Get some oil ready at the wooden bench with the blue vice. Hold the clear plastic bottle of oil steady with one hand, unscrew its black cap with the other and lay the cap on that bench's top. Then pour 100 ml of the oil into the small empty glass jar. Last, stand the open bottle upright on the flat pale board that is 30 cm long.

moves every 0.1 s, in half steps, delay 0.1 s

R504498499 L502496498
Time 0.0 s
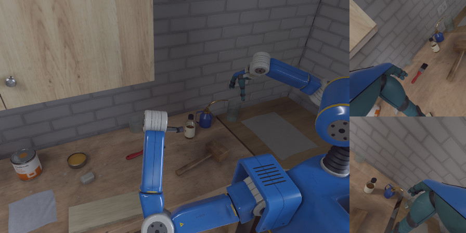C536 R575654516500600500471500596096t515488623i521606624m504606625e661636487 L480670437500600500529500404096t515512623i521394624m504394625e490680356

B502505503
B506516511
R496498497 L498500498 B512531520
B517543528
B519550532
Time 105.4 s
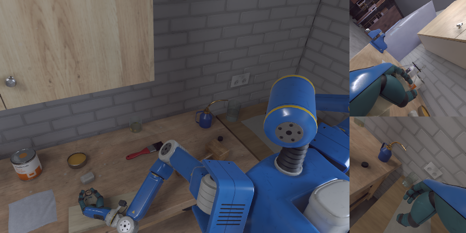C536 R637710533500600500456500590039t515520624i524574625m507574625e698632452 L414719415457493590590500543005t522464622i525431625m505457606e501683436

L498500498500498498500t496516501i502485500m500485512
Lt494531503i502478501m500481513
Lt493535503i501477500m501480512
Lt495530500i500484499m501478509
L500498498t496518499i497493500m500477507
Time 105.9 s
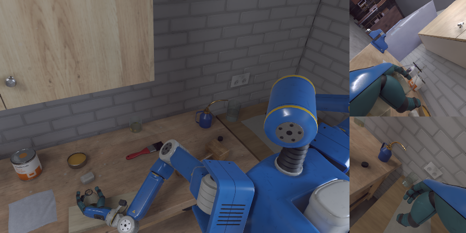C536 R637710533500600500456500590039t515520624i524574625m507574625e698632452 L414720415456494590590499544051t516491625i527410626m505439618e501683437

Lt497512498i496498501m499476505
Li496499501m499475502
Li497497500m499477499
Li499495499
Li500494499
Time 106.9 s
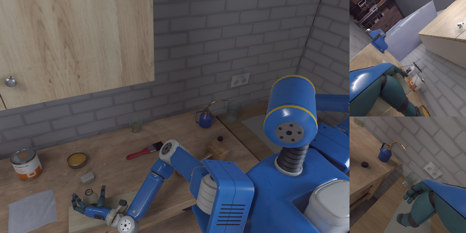C536 R637710533500600500456500590039t515520624i524574625m507574625e698632452 L414719415456494590590499544096t512512623i522397625m504394625e501683437

L498500500i499492497
L498500502t502500500i499490496
Lt503500500i500494497
Lt501500500i501501500
Lt499500500i501503501
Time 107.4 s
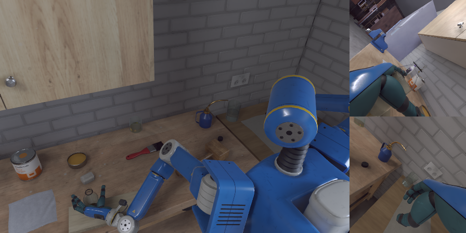C536 R637710533500600500456500590039t515520624i524574625m507574625e698632452 L414720416456494590590499544096t514511623i521391623m504394625e501683437

Lt498500500
L504496489t502501500
L511490471i500497499
L520476453
L527452440
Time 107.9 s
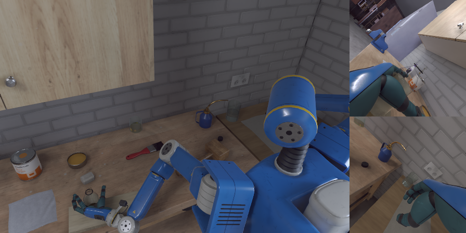C536 R637710533500600500456500590039t515520624i524574625m507574625e698632452 L415719415456494590590499544096t514512623i521397625m504394625e501684437

L530432436
L529420440
L527416442e476482496
L526416444e471480493
L523422449
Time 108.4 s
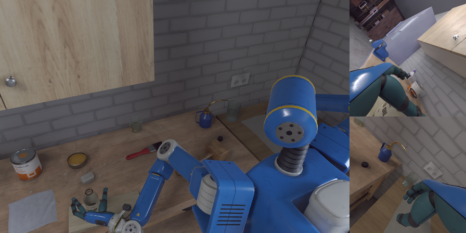C536 R637710533500600500456500590039t515520624i524574625m507574625e698632452 L421705401456494590590499544096t515513623i521396625m504394625e498682436

L519436459e472484487
L513456470e473482489
hold
hold
L498498498
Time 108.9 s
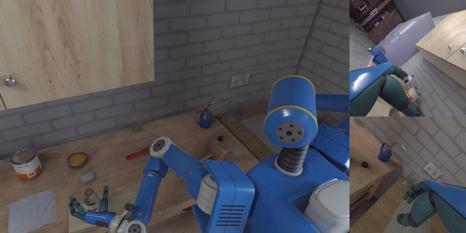C536 R637710533500600500456500590039t515520624i524574625m507574625e698632452 L426690391456494590590499544096t515513623i521396625m504394625e492678434

hold
hold
hold
hold
hold
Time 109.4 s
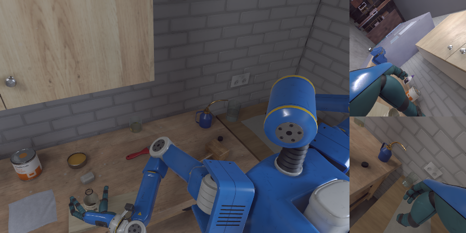C536 R637710533500600500456500590039t515520624i524574625m507574625e698632452 L426690391456494590590499544096t515513623i521396625m504394625e491678434

hold
hold
hold
hold
hold
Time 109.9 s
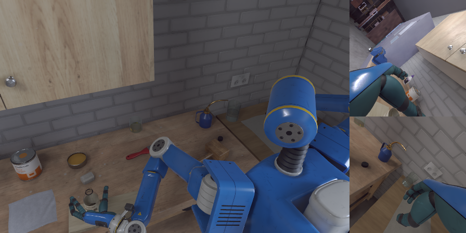C536 R637710533500600500456500590039t515520624i524574625m507574625e698632452 L426690391456494590590499544096t515513623i521396625m504394625e491678434

hold
hold
hold
hold
hold
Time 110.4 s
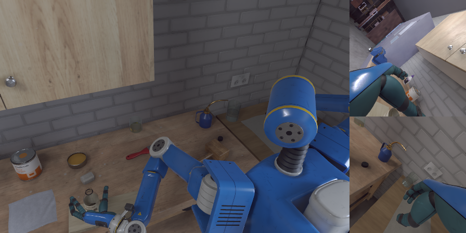C536 R637710533500600500456500590039t515520624i524574625m507574625e698632452 L426690391456494590590499544096t515513623i521396625m504394625e491678434

done
